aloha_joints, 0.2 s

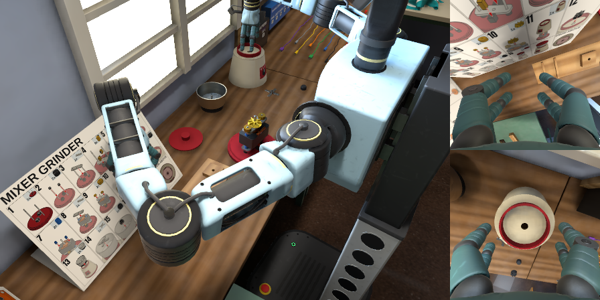R joints 86 43 -76 47 -100 95 -109, 596 -416 170, 0 0 -100, 37 -93 0, 105, tips 18 -61 131, 19 60 131, -19 61 131, -19 -61 131. L joints 82 77 -73 110 -88 99 -70, 426 357 201, -1 0 -100, -23 -97 0, 43, tips 19 30 131, 19 -30 131, -19 -29 131, -19 30 131. Torso joints 668. Base. Camera -68 674 815, 42 -57 -70, -81 -58 0
[1.437, 1.346, -1.280, 1.924, -1.539, 1.737, -1.228, 0.39, 0.019, 0.030, 0.131, 0.019, -0.030, 0.131, -0.019, -0.029, 0.131, -0.019, 0.030, 0.131, 1.496, 0.750, -1.334, 0.814, -1.740, 1.665, -1.899, 0.94, 0.018, -0.061, 0.131, 0.019, 0.060, 0.131, -0.019, 0.061, 0.131, -0.019, -0.061, 0.131, 0.668, 0.000, 0.000, 0.000]

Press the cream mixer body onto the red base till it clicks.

[1.437, 1.346, -1.280, 1.924, -1.539, 1.737, -1.228, 0.39, 0.019, 0.030, 0.131, 0.019, -0.030, 0.131, -0.019, -0.029, 0.131, -0.019, 0.030, 0.131, 1.494, 0.751, -1.333, 0.818, -1.739, 1.663, -1.897, 0.94, 0.018, -0.061, 0.131, 0.019, 0.061, 0.130, -0.019, 0.061, 0.131, -0.019, -0.060, 0.131, 0.668, 0.000, 0.000, 0.000]
